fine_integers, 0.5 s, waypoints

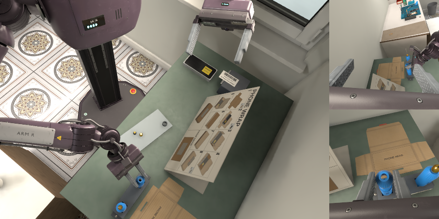R 558 -121 156, 71 16 -68, 21 -98 0, 31. L 440 141 567, 58 -69 -42, -81 -43 -41, 110. Base. Camera 635 -167 974, -29 30 -91, 53 84 10
55817,-12091,15601,-27902,-2978,-12077,3137,44005,14073,56686,19440,-15419,15509,11000,0,0,0

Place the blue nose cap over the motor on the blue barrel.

55648,-11984,15001,-27862,-3114,-12062,2303,44078,14147,56674,19441,-15400,15492,11000,2,-7,1
